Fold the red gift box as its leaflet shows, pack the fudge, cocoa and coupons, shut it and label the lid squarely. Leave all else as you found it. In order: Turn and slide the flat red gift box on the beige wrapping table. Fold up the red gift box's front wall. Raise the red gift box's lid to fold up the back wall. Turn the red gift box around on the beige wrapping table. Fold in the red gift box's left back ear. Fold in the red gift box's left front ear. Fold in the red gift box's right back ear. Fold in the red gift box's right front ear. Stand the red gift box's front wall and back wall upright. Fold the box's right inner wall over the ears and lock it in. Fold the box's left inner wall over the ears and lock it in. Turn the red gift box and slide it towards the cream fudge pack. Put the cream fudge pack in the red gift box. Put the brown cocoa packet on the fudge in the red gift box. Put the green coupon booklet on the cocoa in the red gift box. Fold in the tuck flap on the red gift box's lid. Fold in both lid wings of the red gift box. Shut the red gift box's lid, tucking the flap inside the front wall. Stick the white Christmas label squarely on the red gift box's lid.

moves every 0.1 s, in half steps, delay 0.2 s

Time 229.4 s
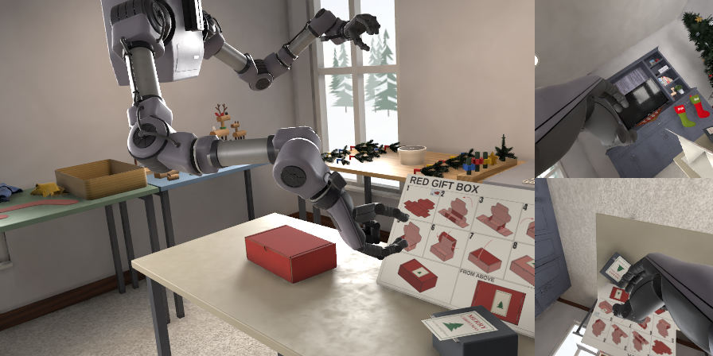C514 R551585470597517518484598490030t515524624i522569625m505569625r489540566l473537560e439545509 L580499672531561428476579557045t515483624i523424625m505423626r489460566l473462560e489523735

R500552500e503546504 L500554500e498548500
R500548500e502544502 L500550500e498544500
R500546500e500542502 L500544500e500542500
R500540500e500542500 L500538500e500540500
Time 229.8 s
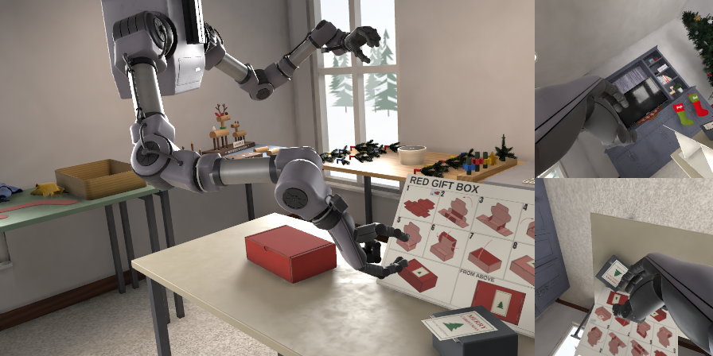C514 R551596470597517518484598490030t515524624i522569625m505569625r489540566l473537560e439555510 L580510672531561428476579557045t515483624i523424625m505423626r489460566l473462560e488533735

R500538500e500540498 L500538500e500540500
R500540498e500540498 L500540500e500540500
R500540498e500540500 L500540500e500540500
R500540500e498542498 L500540500e500542500
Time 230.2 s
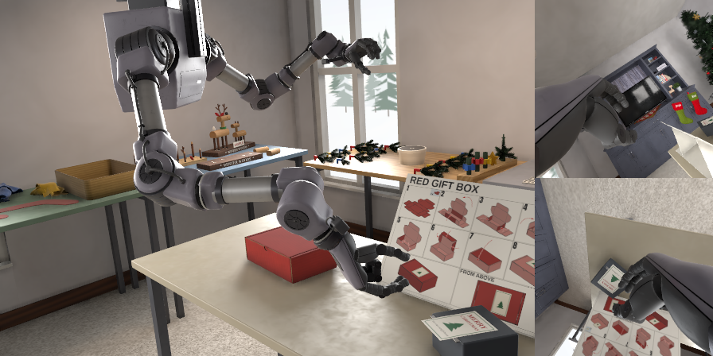C514 R551605470597517518484598490030t515524624i522569625m505569625r489540566l473537560e439563510 L580519672531561427476579557045t515483624i523424625m505423626r489460566l473462560e489541735

R500542500e500544500 L500542500e500544500
R500542500e500544500 L500542500e500544500
R500540500e500542500 L500542500e500542500
R500536500e498540498 L500536500e502540500
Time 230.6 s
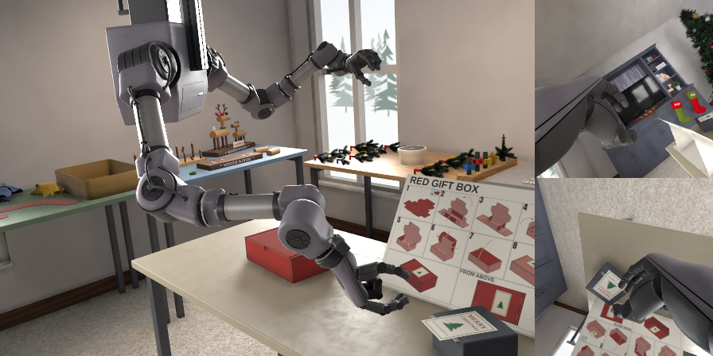C514 R551614470597517518484598490030t515524624i522569625m505569625r489540566l473537560e439572510 L580528672531561427476579557045t515483624i523424625m505423626r489460566l473462560e489551735

R500526500e495534497 L500524500e504534499
L500510500
hold
hold
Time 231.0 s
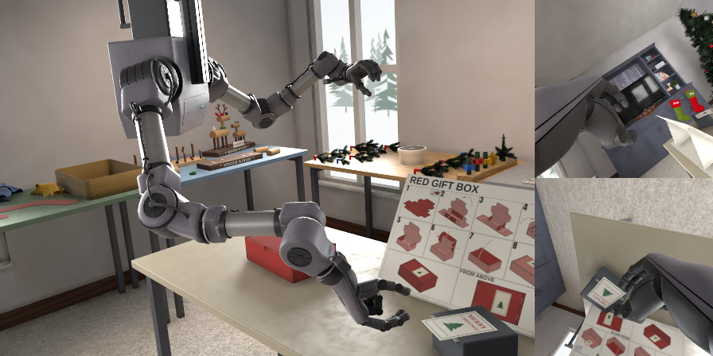C514 R551620470597517518484598490030t515524624i522569625m505569625r489540566l473537560e439579509 L580534672531561427476579557045t515483624i523424625m505423626r489460566l473462560e489557735

hold
hold
R500540500
R504574499
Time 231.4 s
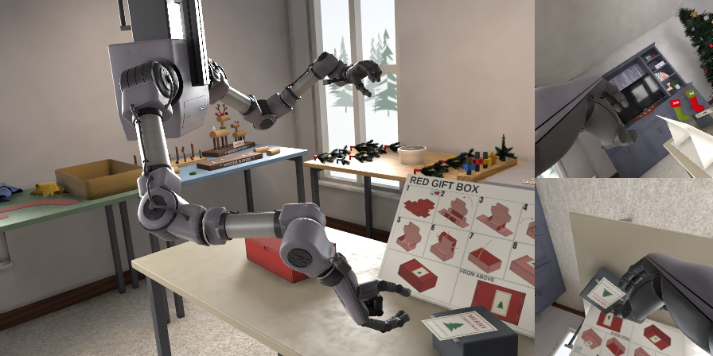C514 R551620470597517518484598490030t515524624i522569625m505569625r489540566l473537560e439579509 L580534672531561427476579557045t515483624i523424625m505423626r489460566l473462560e489557735

R519572504500502500500
R535546505
R543524506
R543510508
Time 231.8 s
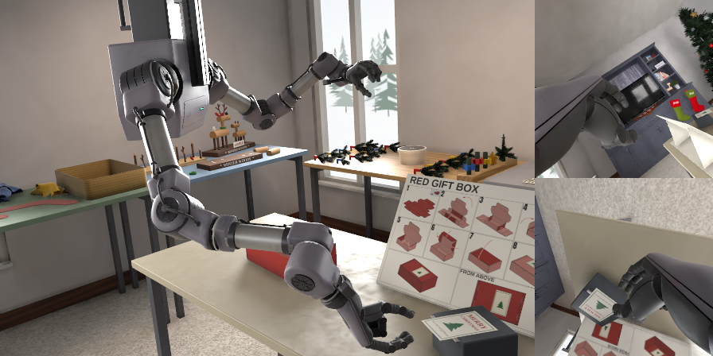C514 R555633470597517517485598490030t515524624i522569625m505569625r489540566l473537560e448581515 L580534672531561428476579557045t515483624i523424625m505423626r489460566l473462560e489557735

R537504507
R533502506
R519500504
hold
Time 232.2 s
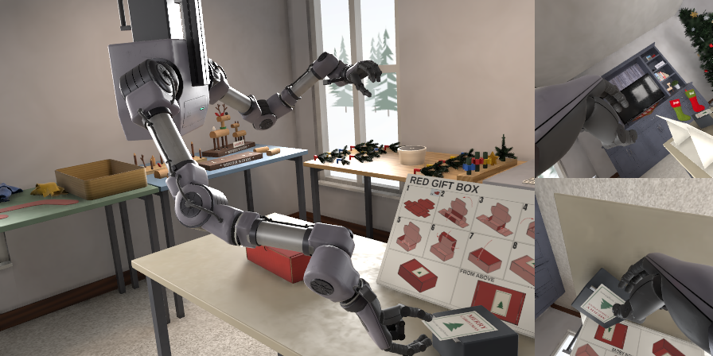C514 R563634472597517517484598490030t515524624i522569625m505569625r489540566l473537560e459579518 L580534672531561428476579557045t515483624i523424625m505423626r489460566l473462560e489557735

R498502500
hold
R502500500t500501500i500499500m500499500
Rt500504500i500496500m500496500
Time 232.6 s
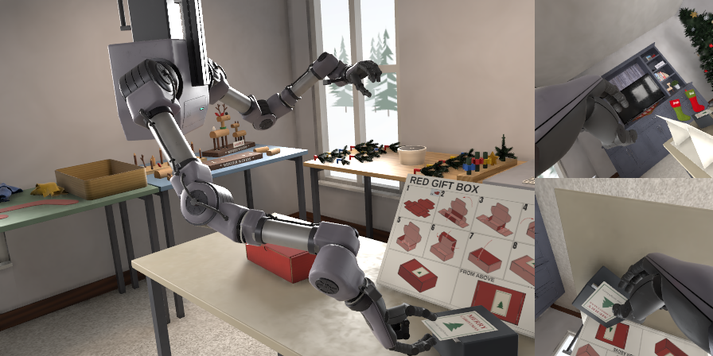C514 R564635472597517517484598490030t515524624i522569625m505569625r489540566l473537560e460578518 L580534672531561427476579557045t515483624i523424625m505423626r489460566l473462560e489557735

Rt500504500
Rt500504500i500496500m500496500
Rt500504500i500496500m500496500
Rt500504500i500496500m500496500
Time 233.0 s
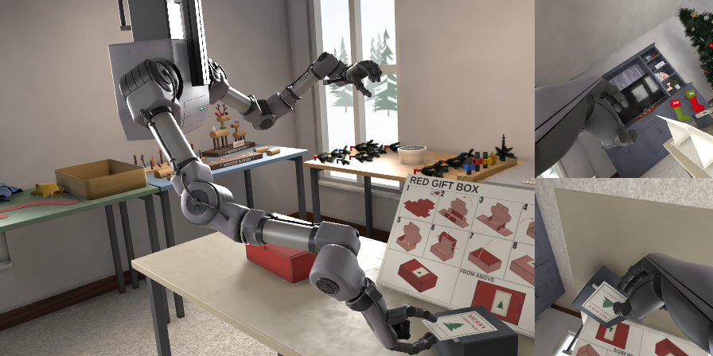C514 R564634472597517517484598490022t515528624i522565625m505565625r489540566l473537560e460578518 L580534672531561427476579557045t515483624i523424625m505423626r489460566l473462560e489557735

Ri500495500m500496500
Rt500504500i500495500m500496500
Rt500504500i500495500m500496500
Rt500504500i500495500m500495500
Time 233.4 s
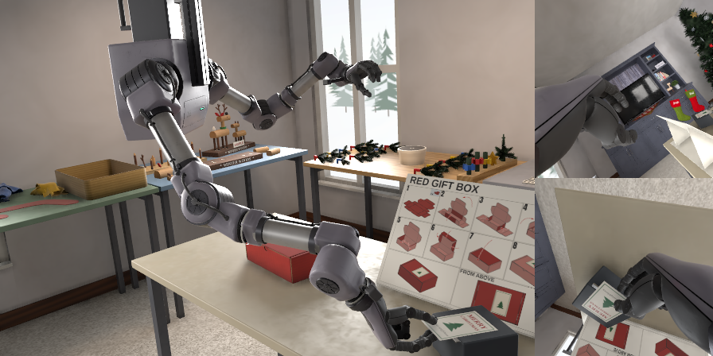C514 R564634472597517517484598490012t515533624i522559625m505560625r489540566l473537560e460578518 L580534672531561427476579557045t515483624i523424625m505423626r489460566l473462560e489557735

Rt500504500i500495500m500495500
Rt500504500i500495500m500495500
Rt500504500i500496500m500495500
Rt500504500
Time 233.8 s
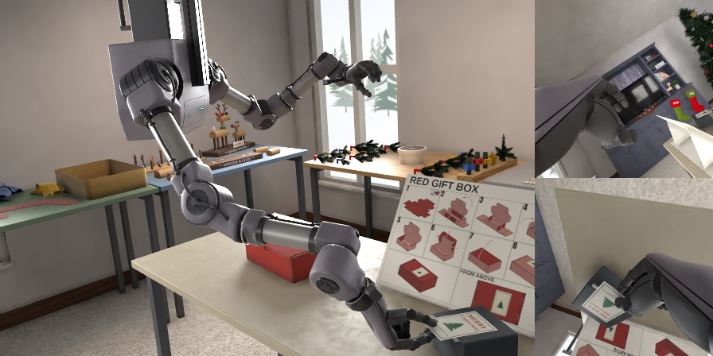C514 R564634472597517517484598490001t515538624i521553626m505554625r489540566l473537560e460578518 L580534672531561427476579557045t515483624i523424625m505423626r489460566l473462560e489557735

Rt500502499i500498499m500500499l500500499
Rt501507497i500495498m500498498r500500498l500500498
Rt501512495i499492497m500496497r500500497l500500497
Rt501513495m500495498r500500497
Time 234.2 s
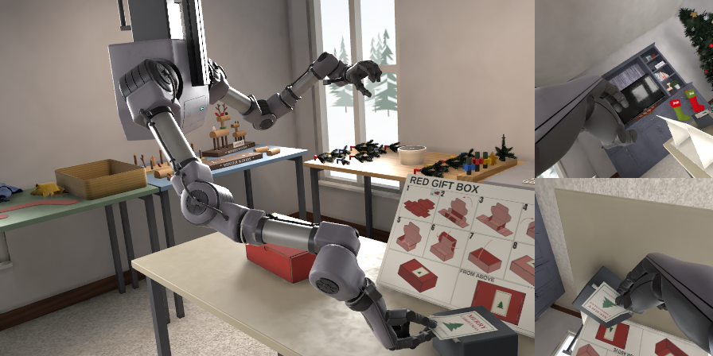C514 R564634472597517517484598490000t515539624i521552626m505551624r489540566l473537559e460578518 L580534672531561427476579557045t515483624i523424625m505423626r489460566l473462560e489557735

Ri499492497r500500497l500500497
Rr500500497
Rm500496498r500500497l500500498
Rr500500497l500500498
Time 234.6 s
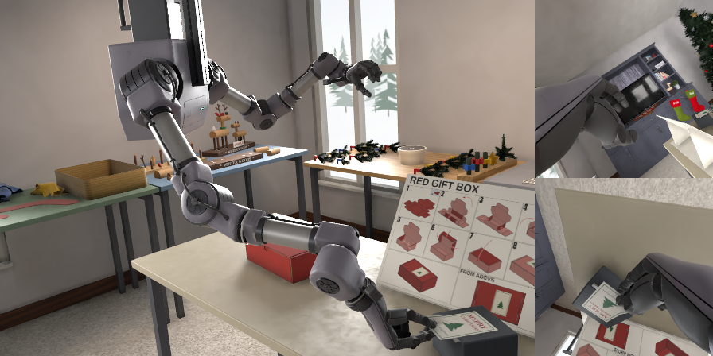C514 R564634472597517517484598490000t515540624i521552626m505550624r489540561l473537555e460578518 L580534672531561427476579557045t515483624i523424625m505423626r489460566l473462560e489557735

Rr500501497l500501498
Rl500501498
R498498500
R496488499501500504500r500501499l500501498
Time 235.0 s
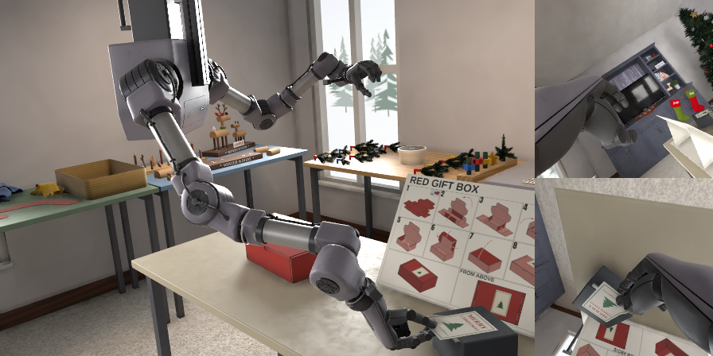C514 R564634472597517517484598490000t515540624i521551625m505550624r488541558l473538553e460578518 L580534672531561427476579557045t515483624i523424625m505423626r489460566l473462560e489557735

R494476499499500508500
R485464496499500508500
R475454495499500508500m500495497r500501499l500501499
R469444494499500506500
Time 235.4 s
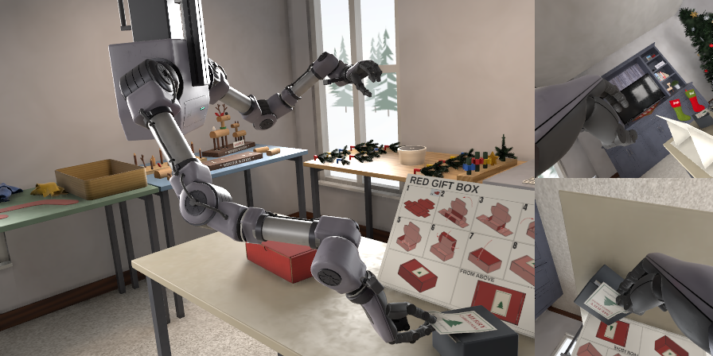C514 R563630472596521517480597490000t515540624i521551625m505550624r488542557l472539551e458579517 L580534672531561428476579557045t515483624i523424625m505423626r489460566l473462560e489557735

R467438494499500506500
R463436493499498506500
R460436491499498504500
R475462495
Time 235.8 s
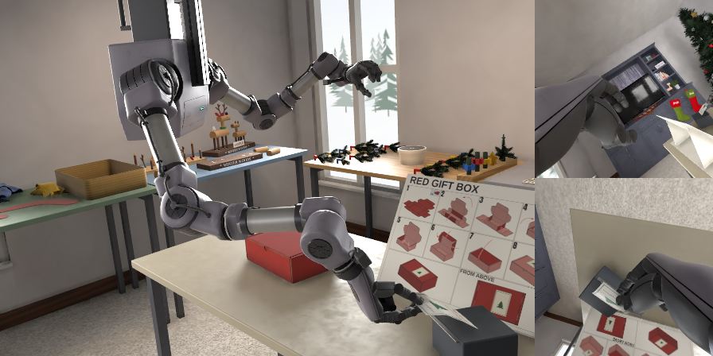C514 R556617470595527516475596489000t515540624i521551625m505550624r488543556l472540550e447579511 L580534672531561427476579557045t515483624i523424625m505423626r489460566l473462560e489557735

R492488499
hold
hold
hold
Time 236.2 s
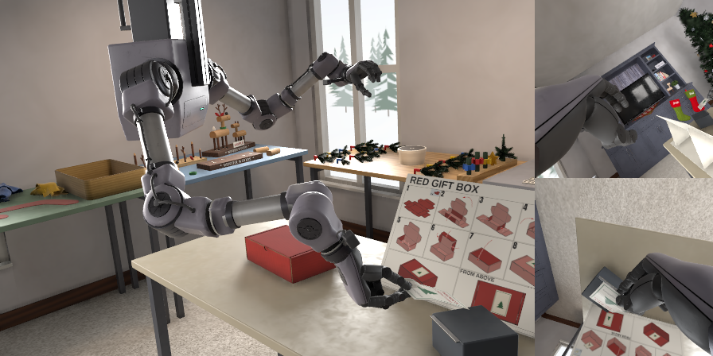C514 R552612470595527517474596488000t515540624i521551625m505550624r488543556l472540550e442577508 L580534672531561428476579557045t515483624i523424625m505423626r489460566l473462560e489557735

hold
R500500500
R500500498
hold
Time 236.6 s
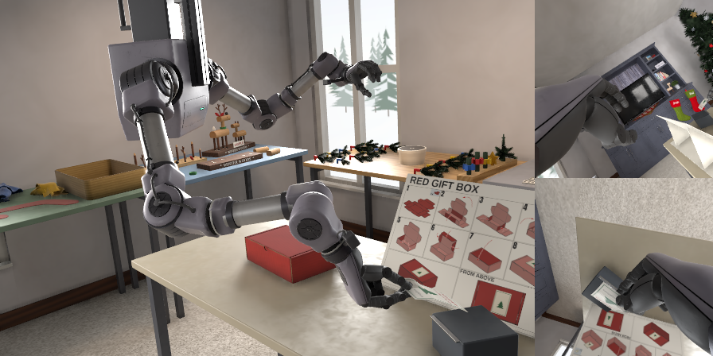C514 R552612470595527517474596488000t515540624i521551625m505550624r488543556l472540550e442577508 L580534672531561427476579557045t515483624i523424625m505423626r489460566l473462560e489557735

hold
hold
B499501498
B495506492
B490514483
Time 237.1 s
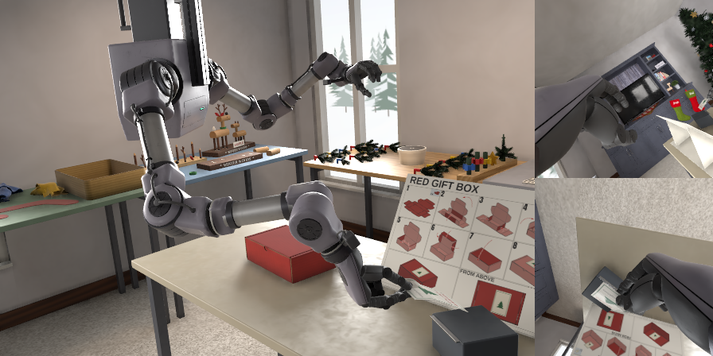C514 R552612469595527517474596488000t515540624i521551625m505550624r488543556l472540550e442577508 L580534672531561427476579557045t515483624i523424625m505423626r489460566l473462560e489557735

B485522474
B481530464
B477537457
B473542450
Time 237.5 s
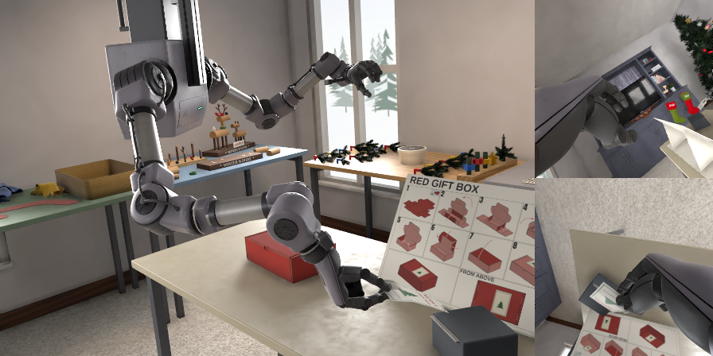C514 R536612470596527510474596490000t515540624i521551625m505550624r488543556l472540550e430577516 L579534670526561425481579558045t515483624i523424625m505423626r489460566l473462560e493557739

B470547444
B468552438
B466556434
B463560430
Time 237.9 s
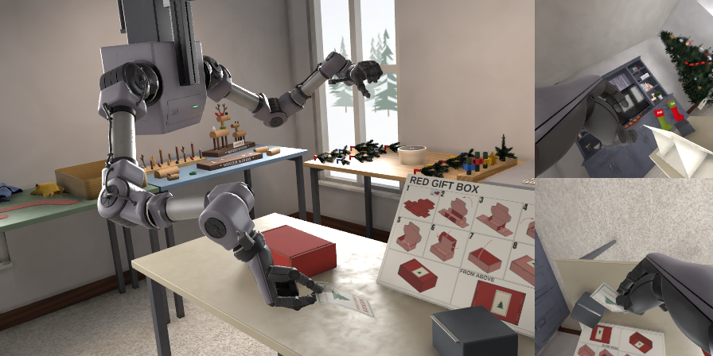C514 R502612475596527494472596494000t515540624i521551625m505550624r488543556l472540550e405577538 L577534666513561422490579561045t515483624i523424625m505423626r489460566l473462560e503557748

B462561428
B463560429
B464560429
B465559431
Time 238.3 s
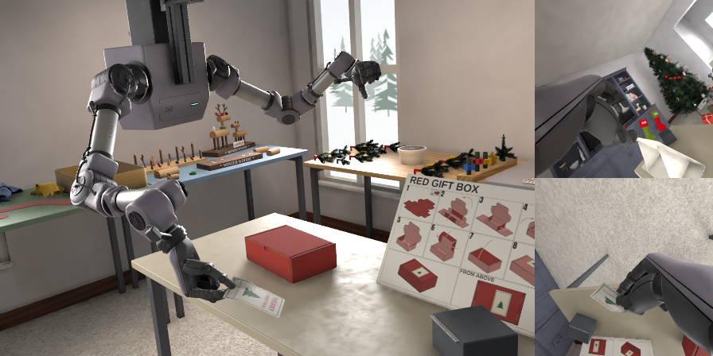C514 R460613491593527474472596500000t515540624i521551625m505550624r488543556l472540550e378577573 L572534662497562421503579561045t515483624i523424625m505423626r489460566l473462560e518557757

B466556434
B467553437
B469548442
B474541451
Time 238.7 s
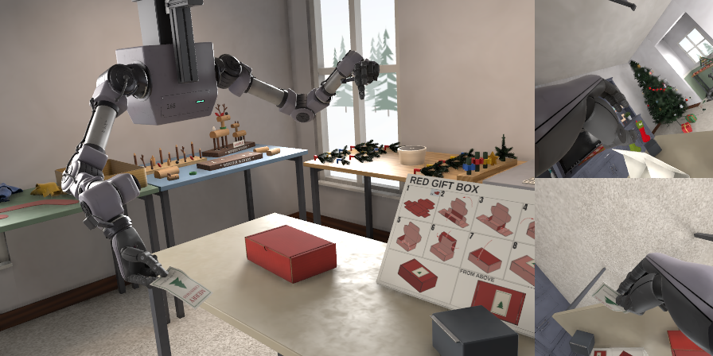C514 R424612513586527457472596506000t515540624i521551625m505550624r488543556l472540550e360577610 L568534658481561423515579560045t515483624i523424625m505423626r489460566l473462560e534557763

B478535458
B481529465
B485522474
B490514483
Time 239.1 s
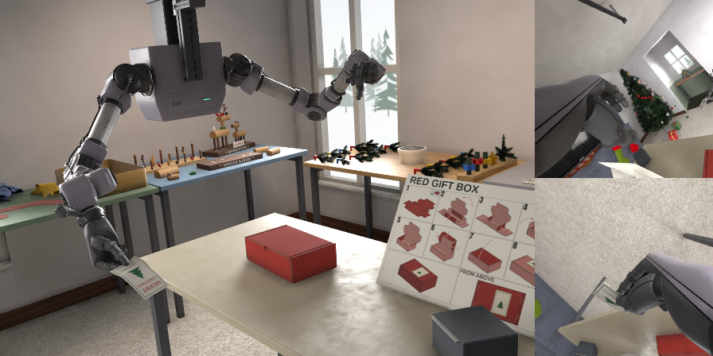C514 R405612530580527447473596509000t515540624i521551625m505550624r488543556l472540550e353577631 L565534656472561426522579557045t515483624i523424625m505423626r489460566l473462560e542557764

B496507492
hold
hold
hold
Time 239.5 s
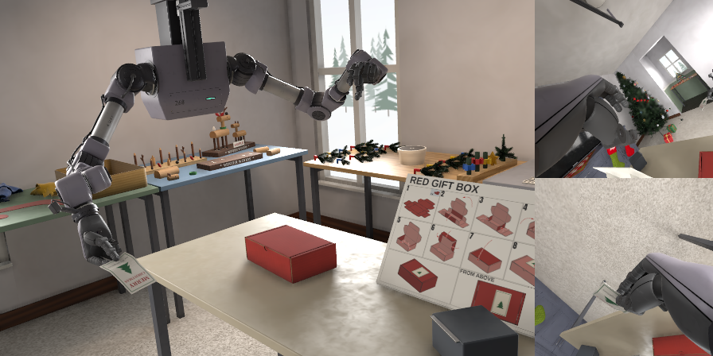C514 R399612536578527443474596510000t515540624i521551625m505550624r488543556l472540550e351577642 L565534656469561427525579556045t515483624i523424625m505423626r489460566l473462560e547557765

hold
hold
hold
hold
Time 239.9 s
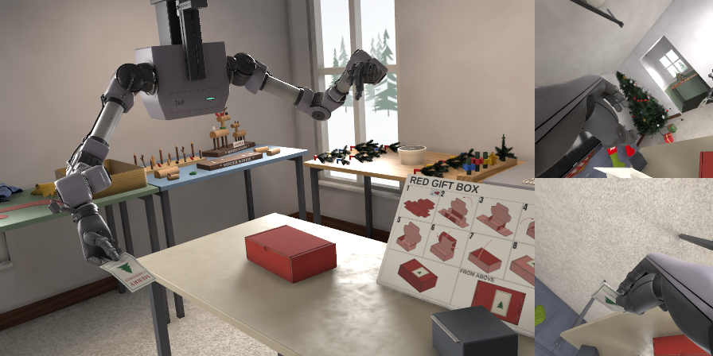C514 R399612536578527443474596510000t515540624i521551625m505550624r488543556l472540550e351577642 L564534656469561427525579556045t515483624i523424625m505423626r489460566l473462560e547557765

Lt509495501i501492500m500497500
Lt536478496i502476498m500483502r500501513l500501503
Lt551456482i505453487m500461500r499482543l500497522
Lt541440464i505450479m500443488r495434551l493465543
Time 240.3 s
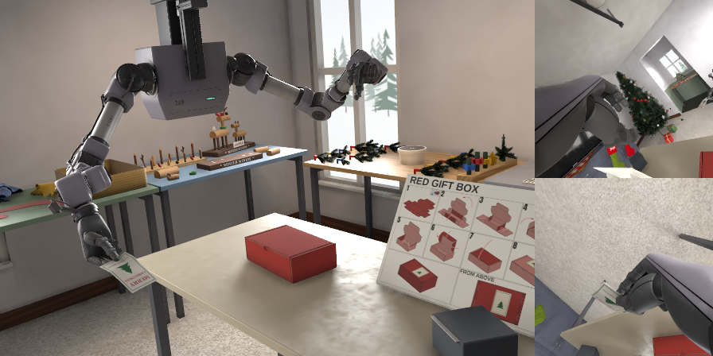C514 R399612536578527443474596510000t515540624i521551625m505550624r488543556l472540550e351577642 L565534656469561427525579556046t530477625i524413625m505417627r489461569l473463561e547557765

Lt505435456i504464479m500446476r492404520l485427529
Lt486455468m500471483r493420490l484426503
Lt489482487i501493493m500489491
Lt494497499i500503503m500499499l497485490
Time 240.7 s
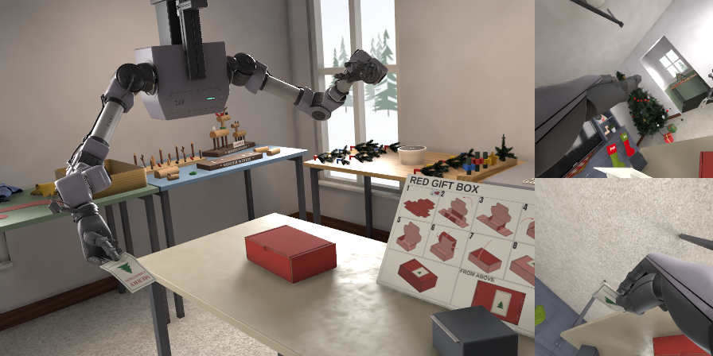C514 R399612536578527443474596510000t515540624i521551625m505550624r488543556l472540550e351577642 L564534656469561427525579556030t564403579i530362603m505354609r482371610l460397600e547557765

Rt502511497i499492497 Lt497511508i497530521m500526514r501511508l499498498
Lt490525512i493563528m500578511r506561516l505525513
Lt479538509i492583515m500597473r508593487l514566504
Lt467545497i494558503m500569454r506578454l515573474
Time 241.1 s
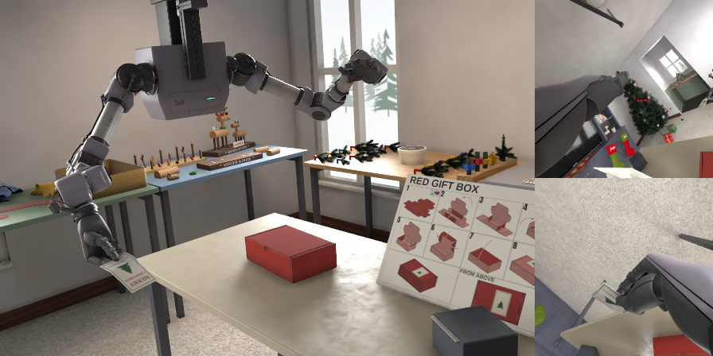C514 R399612536578527443474596510000t515540624i521551625m505550624r488543556l472540550e351577642 L565534656469561427525579556005t555410584i526391623m505388624r483383617l458390595e547557765

Lt474531495i498527497r502535451l509548459
Lt486516495i499506498
Lt494504496i500503499m500501494r500500492
R502500502 L498502498t498502499i500504499m500500496r500500497l500500495
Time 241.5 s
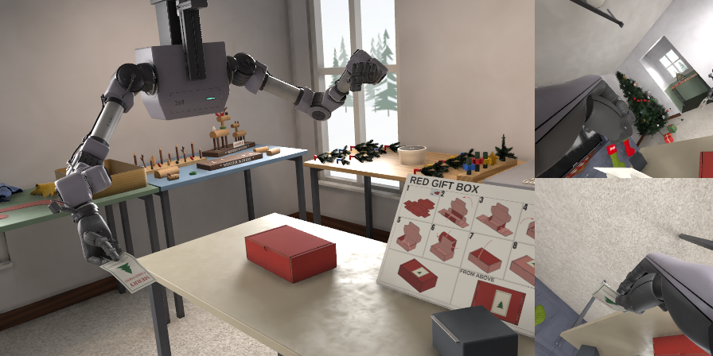C514 R399612536578527443474596510000t515540624i521551625m505550624r488543556l472540550e351577642 L565534656469561427525579556000t524454584i521448626m505457579r489460569l473463565e547557765

R529502518500490500500 L481524480504504497500t498502499
R562504540500476500500 L458552455509508495500t499501498
R584504551500468502500 L441570439513508492500t498500497i500501500l500500499
R586502551500468502500 L439572438513508492500
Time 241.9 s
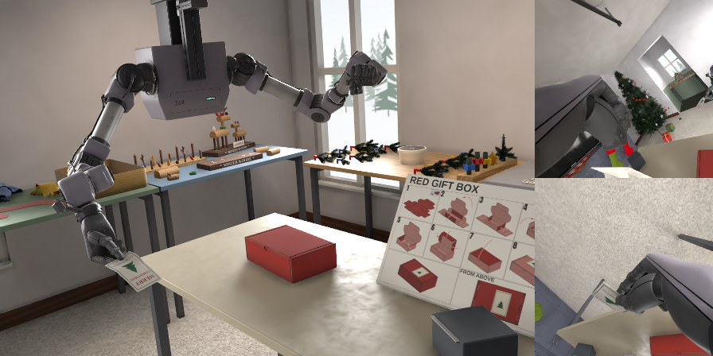C514 R406613541582527450473596508000t515540624i521551625m505550624r488543556l472540550e353579643 L560540652468564430528577558000t522456582i520452625m505457575r489460566l473463560e544562759

R588504555500466500500 L439574438513510492500
R586504551500466500500 L441570439513510492500
R586504551500466500500 L441570439513508492500
R588504553500468502500 L441572439513508492500
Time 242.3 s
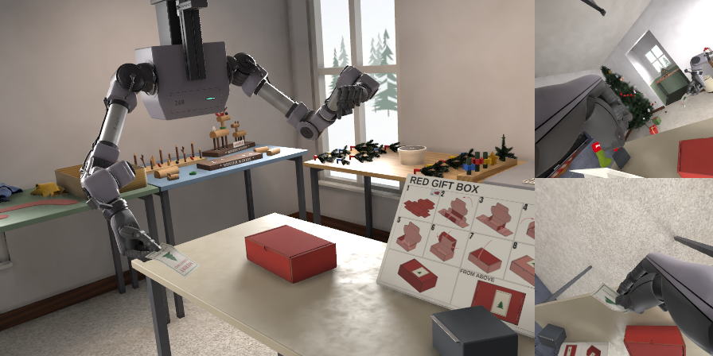C514 R424614553591528471471596501000t515540624i521551625m505550624r488543556l472540550e362584645 L547556639467572439536569563000t521456580i520454624m505457575r489460566l473463560e533575741

R588506555500468502500 L441572439515510492500
R590504552500466500500 L439572440515510492500
R590504552500466500500 L441572437513508492500
R588504553500468502500 L441572439513508492500
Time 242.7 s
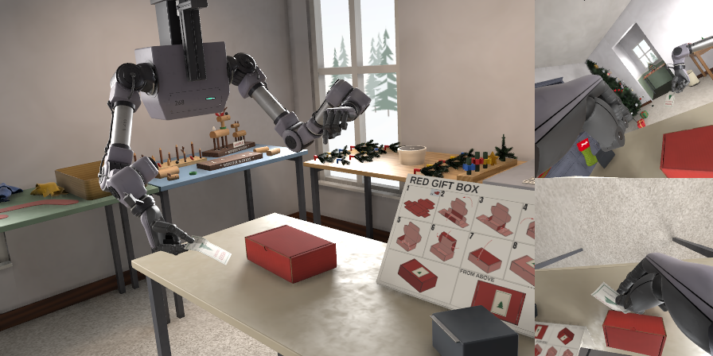C514 R443615565596529494471595494000t515540624i521551625m505550624r488543556l472540550e376587647 L534572626467580449544561566000t521456580i520454624m505457575r489460566l473463560e518580724

R588506553502468502500 L444574445511508492500
R590504552502466502500 L449580448511508492500
R590502552500466500500 L460588459507506495500
R592504554500468500500 L468596470505504495500
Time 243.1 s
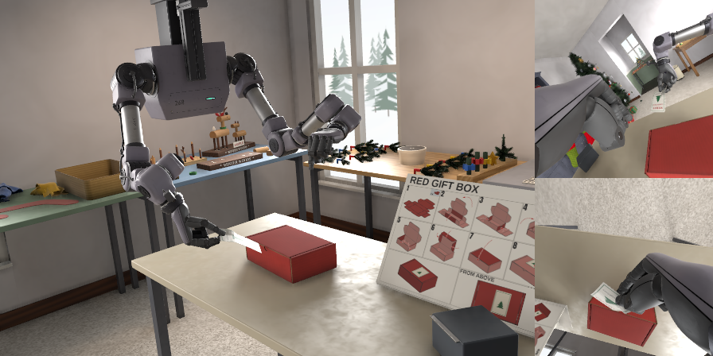C514 R462616577594530517472595488000t515540624i521551625m505550624r488543556l472540550e393587649 L523588614469585458551553568000t521456580i520454624m505457575r489460566l473463560e504581711

R590506554500468502500t501512496 L479602483
R592504556500466502500 L482606488
R590504550500468502500 L491570495
R588504551500468502500 L496530499
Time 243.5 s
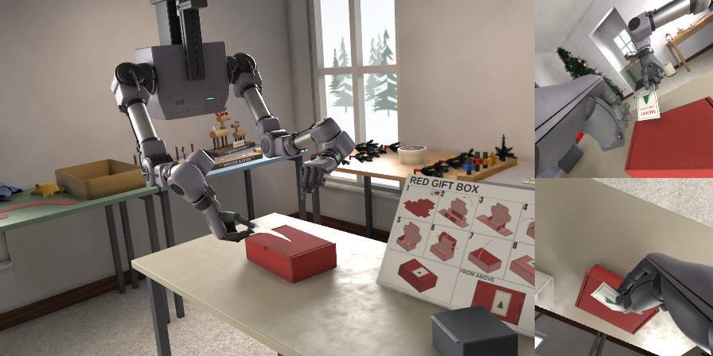C514 R481617589587530539475595481000t515540624i521551625m505550624r488543556l472540550e410583651 L517610610469587461553550568000t521456580i520454624m505457575r489460566l473463560e499581708

R559502534500480500500
R526500515500492500500
R500502502
hold
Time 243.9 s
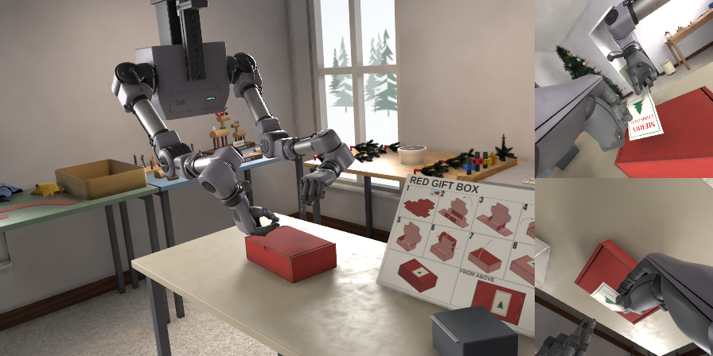C514 R494617597579530552478595478000t515540624i521551625m505550624r488543556l472540550e421577651 L517613609470587460553550569000t521456580i520454624m505457575r489460566l473463560e499581708

hold
R500500500
hold
L502498498
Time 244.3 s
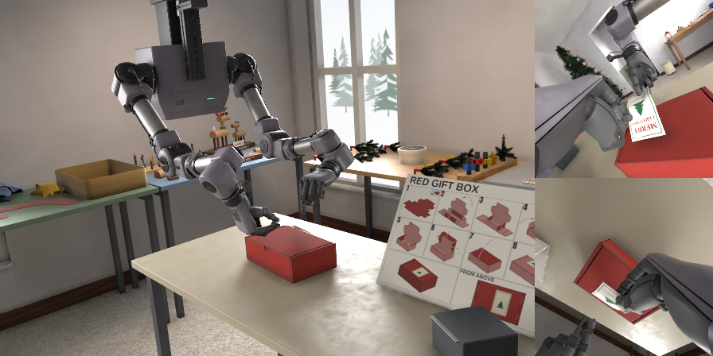C514 R494617597579531552478595478000t515540624i521551625m505550624r488543556l472540550e421577651 L517613609470587460553550569000t521456580i520454624m505457575r489460566l473463560e499581708

hold
hold
hold
R500518500493500507500 L498522502
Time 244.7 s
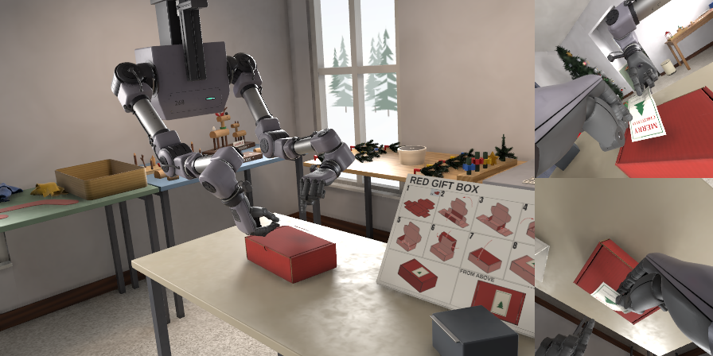C514 R494617597580531552478595478000t515540624i521551625m505550624r488543556l472540550e421577651 L517613609470587460553550569000t521456580i520454624m505457575r489460566l473463560e499581708

R502536500488500516500 L499542504
R505542503488500518500 L499550504
R505536503490500515500 L501546504
R502532500490500515500 L502538502
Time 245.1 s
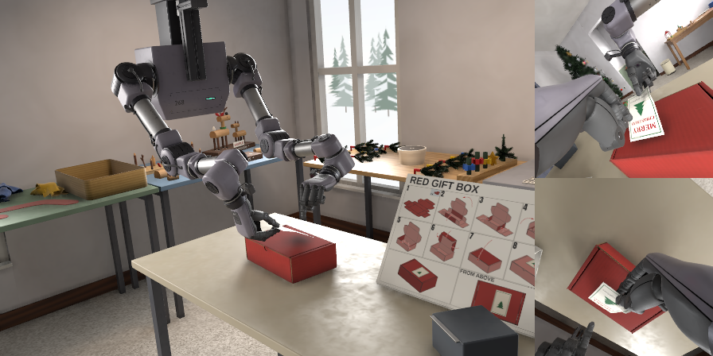C514 R494624597576540550470591472000t515540624i521551625m505550624r488543556l472540550e424576652 L516620610470587460553550569000t521456580i520454624m505457575r489460566l473463560e499581708

R500526500492500513500 L502532502
R500516500 L502520500
R500506502498500502500
L500500500500500502500
